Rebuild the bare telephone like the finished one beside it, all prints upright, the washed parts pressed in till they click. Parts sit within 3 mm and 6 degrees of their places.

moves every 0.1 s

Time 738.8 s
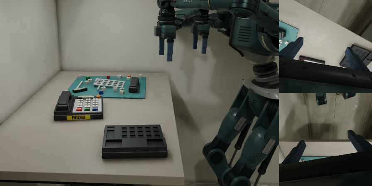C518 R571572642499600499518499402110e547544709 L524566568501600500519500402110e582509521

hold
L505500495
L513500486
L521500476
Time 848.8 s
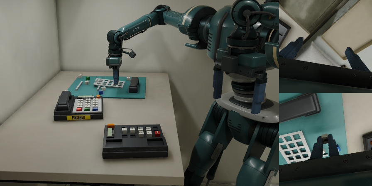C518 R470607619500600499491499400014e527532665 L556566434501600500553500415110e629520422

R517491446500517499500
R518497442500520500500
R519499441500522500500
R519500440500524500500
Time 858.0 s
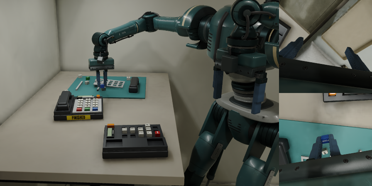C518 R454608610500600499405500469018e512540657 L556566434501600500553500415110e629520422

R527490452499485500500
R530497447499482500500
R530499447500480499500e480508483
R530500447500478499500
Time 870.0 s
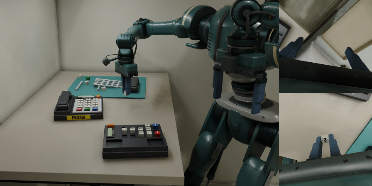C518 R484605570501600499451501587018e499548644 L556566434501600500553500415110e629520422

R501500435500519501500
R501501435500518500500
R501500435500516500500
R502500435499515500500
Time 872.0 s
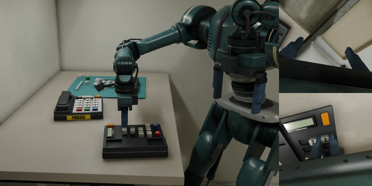C518 R484613506499600499494501600018e486563581 L556566435501600500553500415110e629520422

R501512500
R501513500500500499500
hold
hold
R501506500
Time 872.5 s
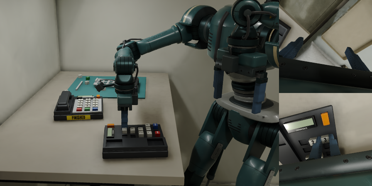C518 R484613506499600498494501600018e486563582 L556566435501600500553500415110e629520422

R501500500
R501499500
hold
hold
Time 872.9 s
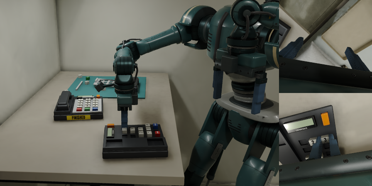C518 R484613506500600499494501600018e486563582 L556566434501600500553500415110e629520422

hold
R500499501
R500500502500500500510
R500500502500500500503
R500499502
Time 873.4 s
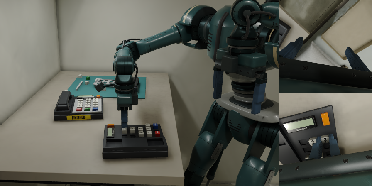C518 R484613506500600498494502600018e486563582 L556566434501600500553500415110e629520422

R500494501
R500488501
R500485500
R498487503500500500504
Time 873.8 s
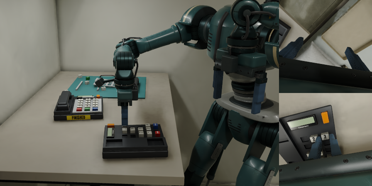C518 R485609506500600499493501600021e485561582 L556566434501600500553500415110e629520422

R494491518500499500500
R490496536500498500500
R487499551500496500500
R485501558501495500500
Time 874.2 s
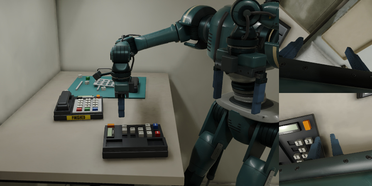C518 R481607519500600498491502600025e484560595 L556566434501600500553500415110e629520422

R484500560501494499500
R484500561500494499500
R484500561500494500500
R485500561500493500500
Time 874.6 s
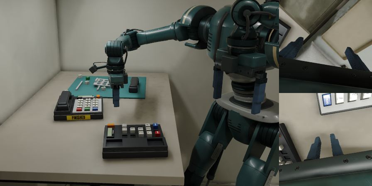C518 R474607548500600498481502598025e487557620 L556566434501600500553500415110e629520422

R484500560501493500500
R484500560501493500500
R484500560500493499500
R484500560500493499500
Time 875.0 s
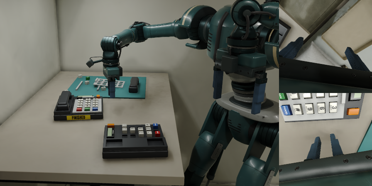C518 R468607570500600499472501596025e497550640 L556566434501600500553500415110e629520422

R484500561500493500500
R484500561500493500500
R484500560500493500500
R484500560501493500500
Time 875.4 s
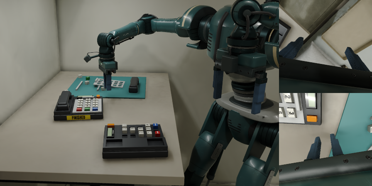C518 R462607595500600498462502593025e509542654 L556566434501600500553500415110e629520422

R484500561501494500500
R484501559500495500500
R485505553500496500500
R488509546500497500500
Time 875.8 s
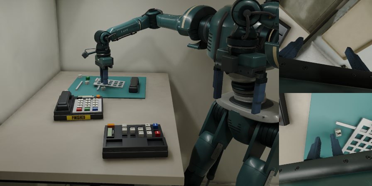C518 R455608620500600499456501590025e517536660 L556566434501600500553500415110e629520422

R492513532
R495513519
R498508508
hold
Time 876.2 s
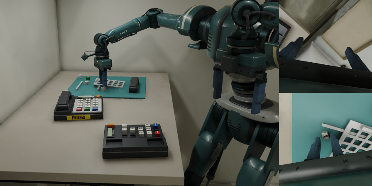C518 R453612630500600499454501589025e518535661 L556566434501600500553500415110e629520422

R500500500
hold
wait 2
R500508499500499500500
R501515499500498500500
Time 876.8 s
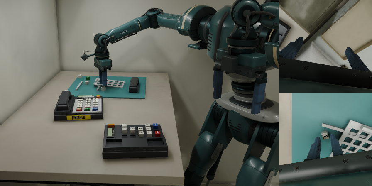C518 R453613629500600499454501589025e518536661 L556566434501600500553500415110e629520422

R501515499
R500509500
hold
R500501500
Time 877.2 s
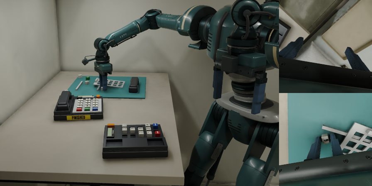C518 R453618629500600499453501588025e517537660 L556566434501600500553500415110e629520422

R500500500500500500474
hold
hold
hold
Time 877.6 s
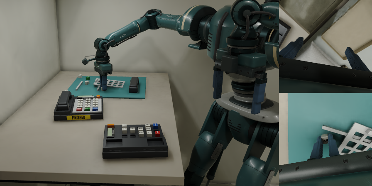C518 R453618629500600499453501588015e517537660 L556566434501600500553500415110e629520422

hold
hold
R500488500
R500476497
R505471485500497500500
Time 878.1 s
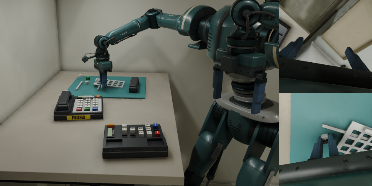C518 R453613629500600499453501588014e518536661 L556566434501600500553500415110e629520422

R511474471500493500500
R517483455500489500500
R521491444500487500500
R523497440500485500500
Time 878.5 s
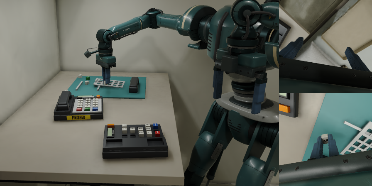C518 R459605612500600499441501581014e516536660 L556566434501600500553500415110e629520422

R522499440500483500500
R523500439499482500500e475517480
R523501439499481500500e473517476
R523500439499480500500e470519468
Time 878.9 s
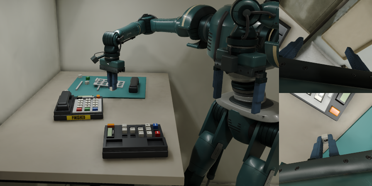C518 R468605590500600499425500566014e506543652 L556566434501600500553500415110e629520422

R523500440500480500500e470520465
R523500439500480500500e469519457
R523501439500480500500e471519454
R523501439499480500500e474518448
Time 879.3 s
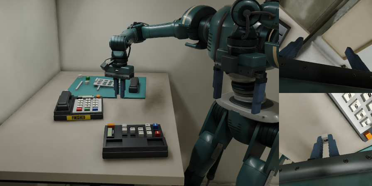C518 R477605564500600499409500541014e493552635 L556566434501600500553500415110e629520422

R522500440499481500500e477514444
R522500440500482500500
R523500439500483500500
R523500439499485500500
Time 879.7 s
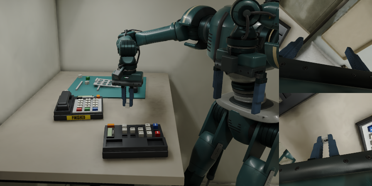C518 R487605535500600499401500512014e485557610 L556566434501600500553500415110e629520422

R523501441499486500500
R520502446499489500500
R518504453500491500500
R513507466
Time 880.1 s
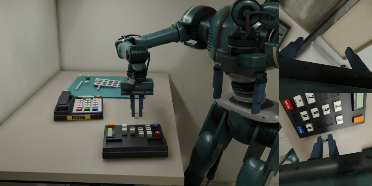C518 R496606512500600499400500495014e484560587 L556566434501600500553500415110e629520422

R508509479
R503506491499500500500
R501502497
hold
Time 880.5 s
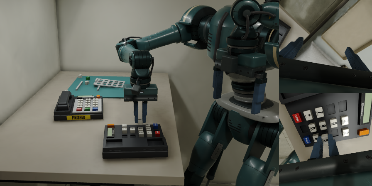C518 R498608507500600499400500494014e485561581 L556566434501600500553500415110e629520422

hold
R500505501
R500510501
R499512501
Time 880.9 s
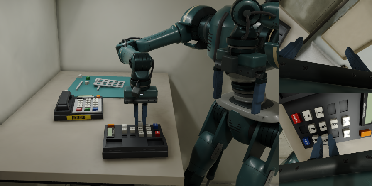C518 R498611507500600499400500494014e485562581 L556566434501600500553500415110e629520422

R499510501
R500511500
R500512500
R500511500
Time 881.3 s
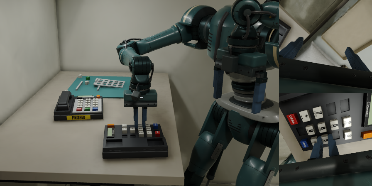C518 R498613507500600499400500494014e486563582 L556566435501600500553500415110e629520422

R500513500
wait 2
R500506500
R500500500
R500499500
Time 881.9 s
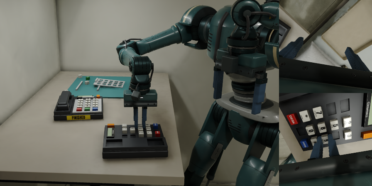C518 R498613507500600499400500494014e486563582 L556567435501600500553500415110e629520422

hold
hold
hold
R499500500
R498500500500500500510
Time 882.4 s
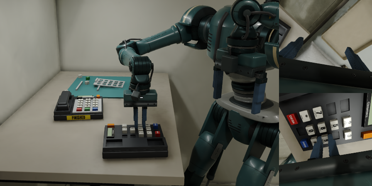C518 R498613507500600499400500494014e486563582 L556566434501600500553500415110e629520422

R498500500500500500503
hold
R501495500
R500489500
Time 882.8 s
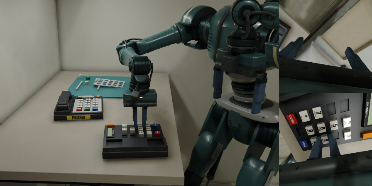C518 R498613507500600499400500494018e486563582 L556566434501600500553500415110e629520422

R500485500
R498486503500500500516
R491491518500498500500
R483496536500495500500
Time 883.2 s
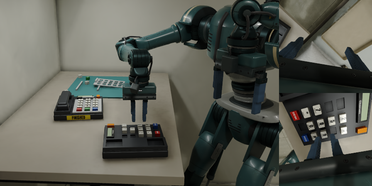C518 R496607510500600499400500493030e484560585 L556567434501600500553500415110e629520422

R477499550500493500500
R473500557500491500500
R472500560501490500500
R472500560501489499500
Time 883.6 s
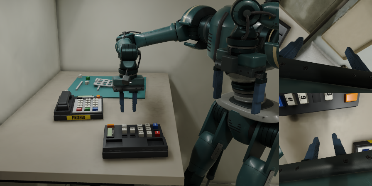C518 R486607532500600499402499481033e484557608 L556566434501600500553500415110e629520422

R472500560500488499500
R472500560500487500500
R472500560500487500500
R471500560500486500500
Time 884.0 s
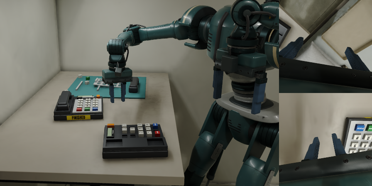C518 R474607558500600498407499463033e492552632 L556566434501600500553500415110e629520422

R471500560501486500500
R471500560501486500500
R472500559500485500500
R472500560500485500500
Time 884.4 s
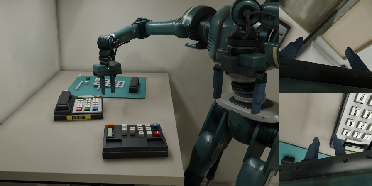C518 R462607583500600499416499445033e502546647 L556566434501600500553500415110e629520422

R472500560500486500500
R471500560500486500500
R471500559500486500500
R472500560500487500500
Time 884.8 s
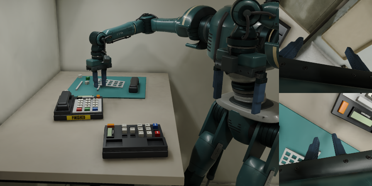C518 R450607608501600498429499430033e509541655 L556566434501600500553500415110e629520422

R471500560500488501500
R471500559501488501500
R471501560501489500500
R472502558501491500500
